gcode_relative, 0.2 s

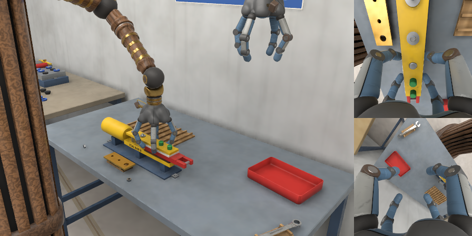R 569 -378 525, 0 0 -100, 0 100 0, 102, tips 0 -61 179, 61 0 179, 0 61 179, -61 0 179. L 472 12 107, 0 0 -100, 71 71 0, 79, tips 0 50 178, 50 -2 178, 2 -49 178, -49 2 178. Base. Camera -339 -927 735, 65 65 -38, 71 -71 0

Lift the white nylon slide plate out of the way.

T1 G91 G1 X0.0 Y0.0 Z0.0 A0.0 B0.0 C0.0 S101.9
T2 G91 G1 X0.1 Y-0.2 Z5.5 A0.0 B0.0 C0.0 S64.6
T2 M100 (index) -1.0 1.1 0.0
T2 M100 (ring) -0.1 -1.3 0.1
